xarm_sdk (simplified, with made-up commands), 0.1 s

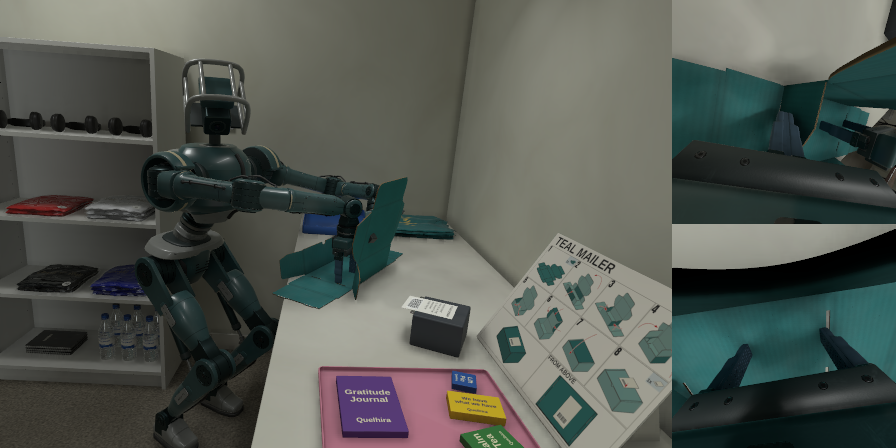R 546 14 15, 2 0 -100, 7 -100 0, 95. L 558 210 48, 30 -50 -81, -2 -86 51, 0. Base. Camera 1108 -1131 502, -45 85 -25, 87 48 7
right.set_servo_cartesian([546.2, 13.6, 14.9, 179.9, -1.1, 3.8])
right.set_gripper_position(736)
left.set_servo_cartesian([557.7, 210.3, 47.9, 147.7, -15.5, 8.5])
left.set_gripper_position(0)
base.move(0.0, 0.0, 0.0)

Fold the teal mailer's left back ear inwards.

right.set_servo_cartesian([543.4, 11.8, -2.9, 178.8, -0.7, 4.7])
right.set_gripper_position(740)
left.set_servo_cartesian([563.7, 174.1, 51.6, 152.7, -16.2, 7.2])
left.set_gripper_position(3)
base.move(-0.1, 0.2, 0.0)
